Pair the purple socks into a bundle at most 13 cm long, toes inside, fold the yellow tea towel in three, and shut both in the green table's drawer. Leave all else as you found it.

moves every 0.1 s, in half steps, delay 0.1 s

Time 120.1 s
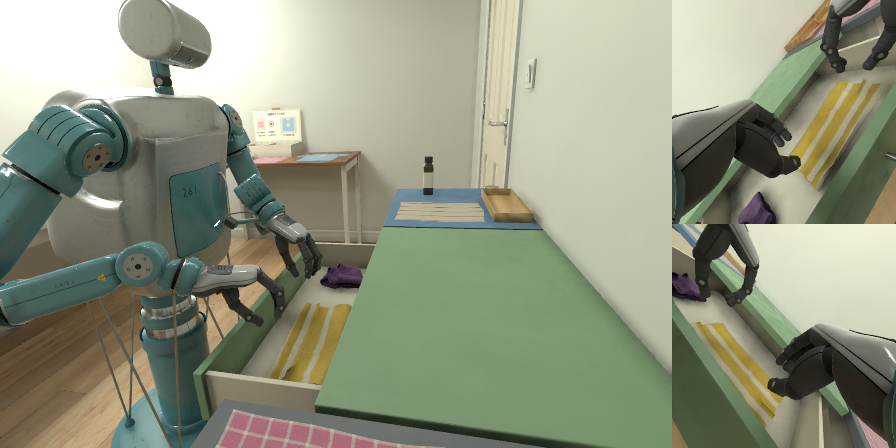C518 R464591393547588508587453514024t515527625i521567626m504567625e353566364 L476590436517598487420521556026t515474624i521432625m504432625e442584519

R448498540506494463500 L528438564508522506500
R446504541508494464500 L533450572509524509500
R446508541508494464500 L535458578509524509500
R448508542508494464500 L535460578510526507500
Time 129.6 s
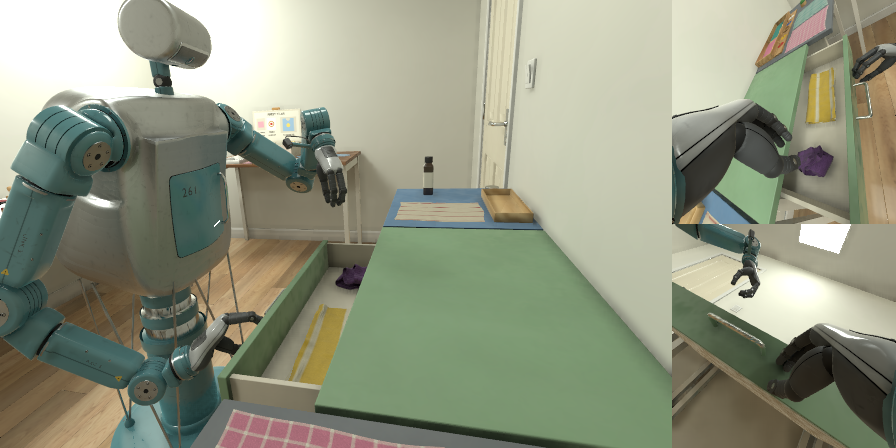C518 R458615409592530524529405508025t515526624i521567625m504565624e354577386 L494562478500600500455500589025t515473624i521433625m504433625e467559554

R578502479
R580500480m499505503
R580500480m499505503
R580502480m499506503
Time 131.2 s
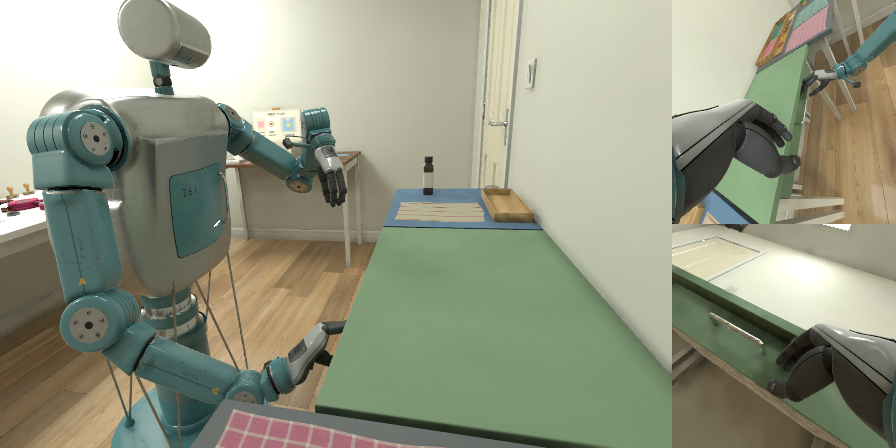C518 R505615397592531524530405508026t515526624i521567625m504567625e397585383 L494562478500600500455500589025t515473624i521433625m504433625e467559554

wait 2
R507498499
R510498498
R512498499
R512498499m500508503
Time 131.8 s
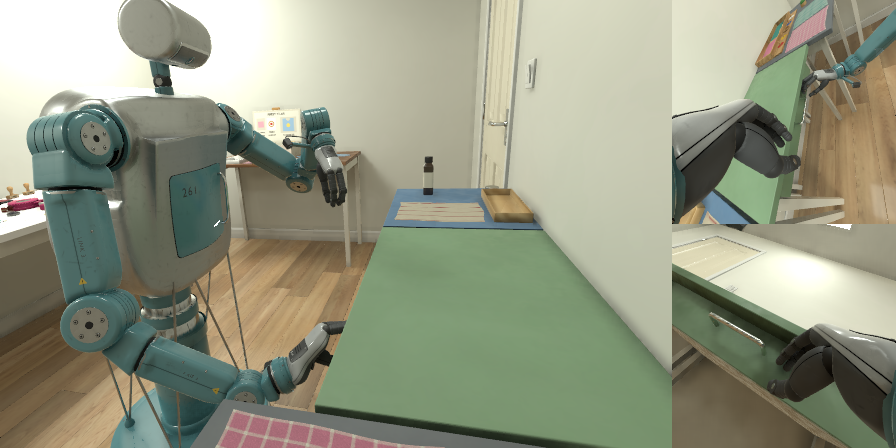C518 R506615397592531524530405508026t515526624i521567625m504567625e397585383 L494562478500600500455500589025t515473624i521433625m504433625e467559554

R510498498
R510500498
R512500499
R512498499
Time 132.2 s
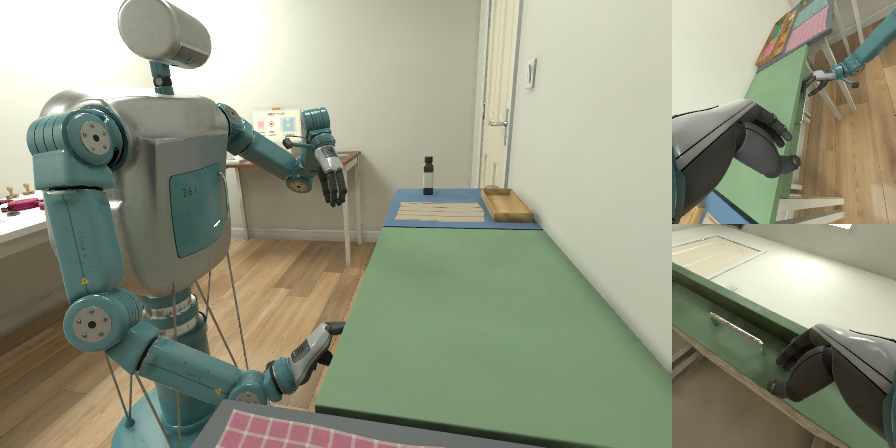C518 R507615397592531524530405508026t515526624i521567625m504567625e398585383 L494562478500600500455500589025t515473624i521433625m504433625e467559554

R512498499
R513498500
R514500498m499509503
R500502500m499510504
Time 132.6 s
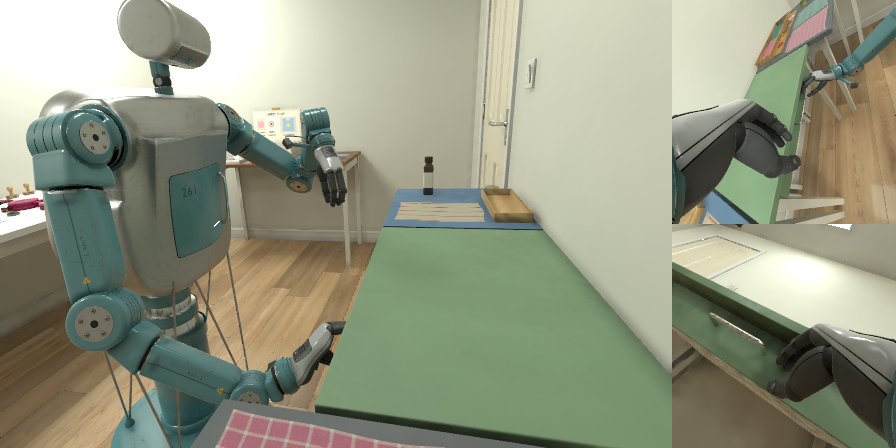C518 R508615397592531524529405508025t515526624i521567625m505566624e399585383 L494562478500600500455500589025t515473624i521433625m504433625e467559554

hold
hold
hold
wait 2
R482496501
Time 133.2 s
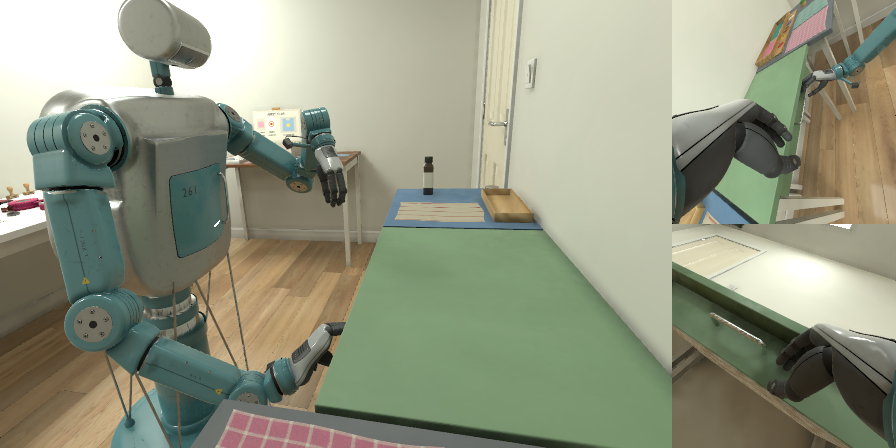C518 R507616397592531524530405508026t515526624i521567625m504568626e398585383 L494562478500600500455500589025t515473624i521433625m504433625e467559554

R456494500
R427492497500500504500m500500499
R410482494498502508500m500494497
R407464488497504516500m500493497
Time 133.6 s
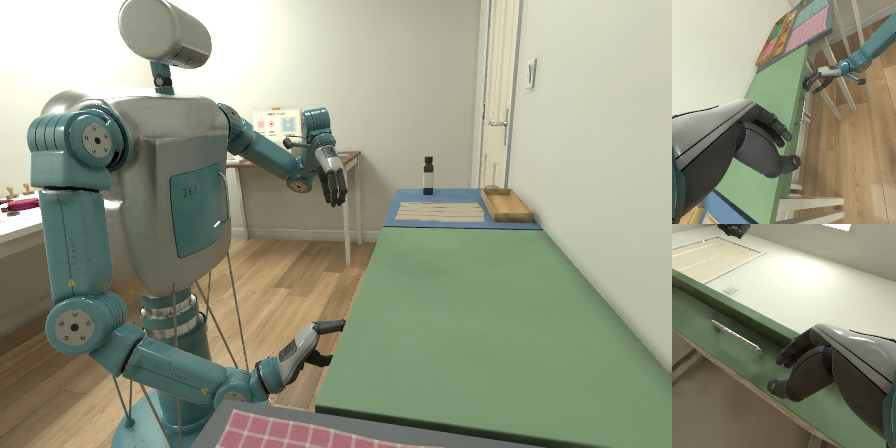C518 R499615396592532524531405508030t515526624i521567625m504575628e389585381 L494563478500600500455500589025t515473624i521433625m504433625e467559554

R413448484494504522500
R421438481495504524500
R427436482495504524500m500499500
R440446486496504522500
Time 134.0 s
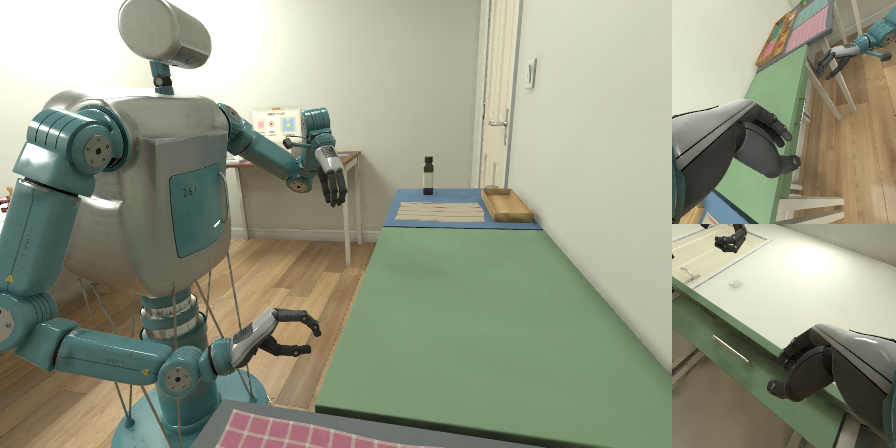C518 R480606393586547520545411510027t515526624i521567625m504568625e363577374 L494562478500600500455500589025t515473624i521433625m504433625e467559554

R458458492497502516500
R478476494
R492492498499500502500
hold
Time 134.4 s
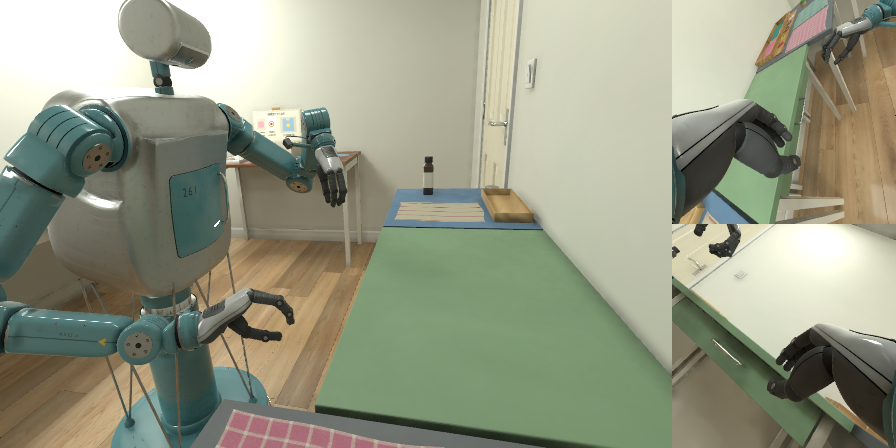C518 R470597390580557517556418511026t515526624i521567625m504568625e351569370 L494563478500600500455500589025t515473624i521433625m504433625e467559554

hold
hold
hold
hold
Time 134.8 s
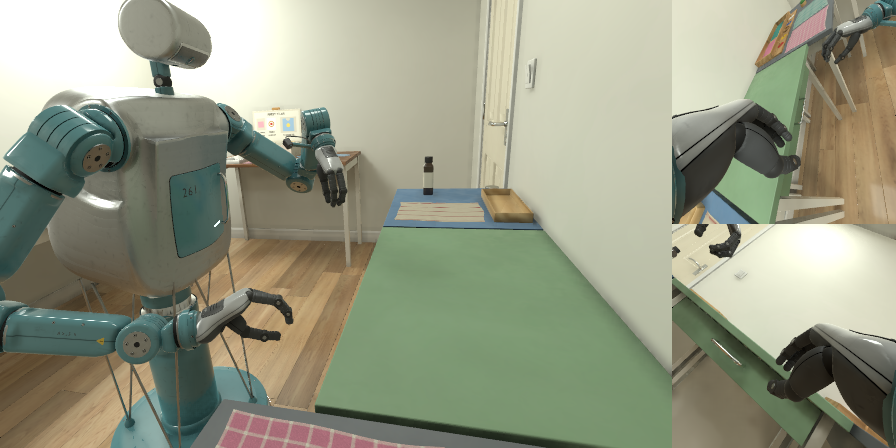C518 R470597390580558517556418512026t515526624i521567625m504568625e351569370 L494563478500600500455500589025t515473624i521433625m504433625e467559554

hold
hold
hold
hold
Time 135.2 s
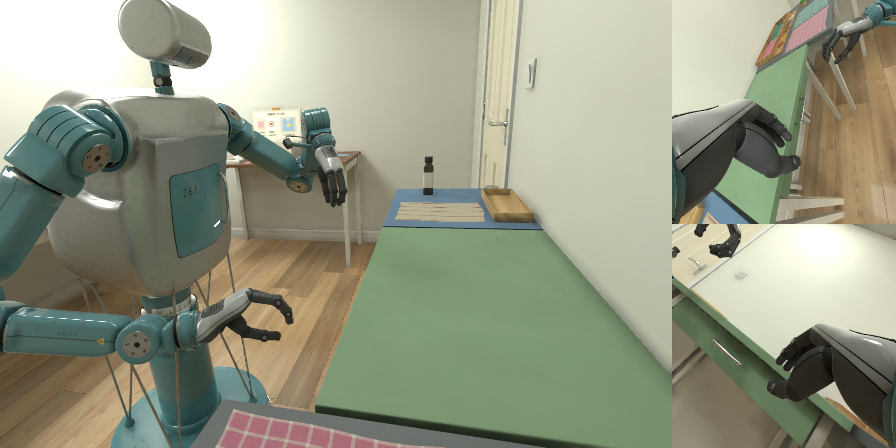C518 R470597390580557517556418512026t515526624i521567625m504568625e351569370 L494562478500600500455500589025t515473624i521433625m504433625e467559554

done
